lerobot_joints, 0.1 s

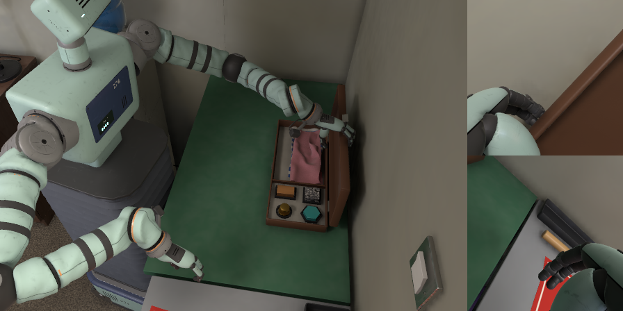R joints 50 80 -66 134 54 -77 104, 414 -260 122, 0 0 -100, 100 -3 0, 44, tips 13 11 104, 18 68 105, 3 68 105. L joints 59 38 -37 82 40 -82 78, 684 219 207, 31 7 -95, -93 -19 -31, 55, tips 13 -6 105, 18 -73 105, 3 -73 105. Torso joints 268. Base. Camera 689 -607 1025, -25 62 -75, 93 36 -2
{"right_j1.pos": 49.7, "right_j2.pos": 80.3, "right_j3.pos": -65.6, "right_j4.pos": 134.3, "right_j5.pos": 54.1, "right_j6.pos": -77.3, "right_j7.pos": 104.4, "right_grip.pos": 55, "right_thumb_x.pos": 12.5, "right_thumb_y.pos": 10.9, "right_thumb_z.pos": 104.4, "right_index_x.pos": 17.6, "right_index_y.pos": 67.9, "right_index_z.pos": 105.0, "right_middle_x.pos": 3.2, "right_middle_y.pos": 67.9, "right_middle_z.pos": 104.8, "left_j1.pos": 58.5, "left_j2.pos": 38.4, "left_j3.pos": -37.2, "left_j4.pos": 81.8, "left_j5.pos": 40.3, "left_j6.pos": -82.4, "left_j7.pos": 78.4, "left_grip.pos": 68, "left_thumb_x.pos": 12.8, "left_thumb_y.pos": -5.7, "left_thumb_z.pos": 104.6, "left_index_x.pos": 17.9, "left_index_y.pos": -72.7, "left_index_z.pos": 105.0, "left_middle_x.pos": 3.2, "left_middle_y.pos": -73.0, "left_middle_z.pos": 105.1, "t1.pos": 268.3, "forward.pos": 0.0, "left.pos": 0.0, "turn_left.pos": 0.0}

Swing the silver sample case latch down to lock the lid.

{"right_j1.pos": 49.7, "right_j2.pos": 80.3, "right_j3.pos": -65.6, "right_j4.pos": 134.3, "right_j5.pos": 54.1, "right_j6.pos": -77.4, "right_j7.pos": 104.5, "right_grip.pos": 55, "right_thumb_x.pos": 12.6, "right_thumb_y.pos": 11.0, "right_thumb_z.pos": 104.4, "right_index_x.pos": 18.1, "right_index_y.pos": 68.3, "right_index_z.pos": 105.2, "right_middle_x.pos": 3.2, "right_middle_y.pos": 68.0, "right_middle_z.pos": 104.8, "left_j1.pos": 51.1, "left_j2.pos": 43.7, "left_j3.pos": -36.1, "left_j4.pos": 95.9, "left_j5.pos": 37.8, "left_j6.pos": -86.2, "left_j7.pos": 84.2, "left_grip.pos": 62, "left_thumb_x.pos": 12.8, "left_thumb_y.pos": -8.7, "left_thumb_z.pos": 104.6, "left_index_x.pos": 17.9, "left_index_y.pos": -69.7, "left_index_z.pos": 105.0, "left_middle_x.pos": 3.2, "left_middle_y.pos": -72.0, "left_middle_z.pos": 105.1, "t1.pos": 268.1, "forward.pos": -0.1, "left.pos": 0.0, "turn_left.pos": 0.0}
